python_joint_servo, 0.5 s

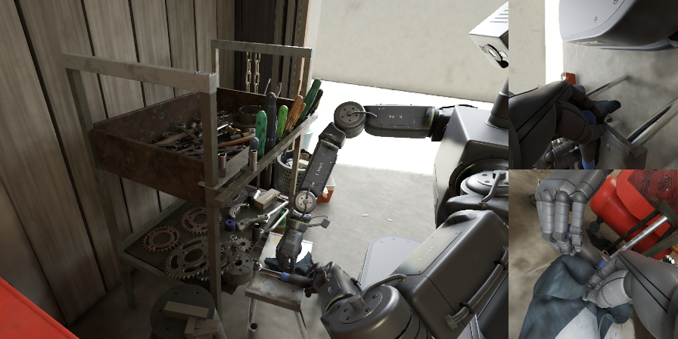R joints 89 -3 -139 82 -20 8 114, 414 119 253, -5 3 -100, 3 100 3, 0, tips 13 33 105, 18 44 106, 5 42 105, -11 38 102, -24 40 92. L joints 71 67 -125 126 14 -15 -15, 342 165 259, 57 -6 -82, 27 96 12, 12, tips 14 -27 105, 17 -52 105, 3 -52 106, -10 -53 103, -24 -54 92. Torso joints 206. Camera 256 725 921, 39 -79 -48, -89 -46 4
right.servo_j([1.558, -0.052, -2.419, 1.428, -0.341, 0.134, 1.991])
right.gripper.move(0.000)
right.move_thumb(0.013, 0.033, 0.105)
right.move_index(0.018, 0.044, 0.106)
right.move_middle(0.005, 0.042, 0.105)
right.move_ring(-0.011, 0.038, 0.102)
right.move_little(-0.024, 0.040, 0.092)
left.servo_j([1.232, 1.162, -2.177, 2.201, 0.251, -0.264, -0.266])
left.gripper.move(0.012)
left.move_thumb(0.014, -0.027, 0.105)
left.move_index(0.017, -0.052, 0.105)
left.move_middle(0.003, -0.052, 0.106)
left.move_ring(-0.010, -0.053, 0.103)
left.move_little(-0.024, -0.054, 0.092)
torso.move(0.206)

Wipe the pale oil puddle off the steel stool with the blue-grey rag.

right.servo_j([1.561, -0.070, -2.430, 1.472, -0.354, 0.099, 1.995])
right.move_thumb(0.018, 0.068, 0.084)
right.move_index(0.016, 0.023, 0.096)
right.move_middle(0.004, 0.033, 0.100)
right.move_little(-0.023, 0.040, 0.092)
left.servo_j([1.234, 1.162, -2.179, 2.202, 0.252, -0.265, -0.267])
left.move_thumb(0.013, -0.027, 0.104)
left.move_middle(0.003, -0.053, 0.106)
left.move_ring(-0.010, -0.052, 0.102)
left.move_little(-0.023, -0.054, 0.092)
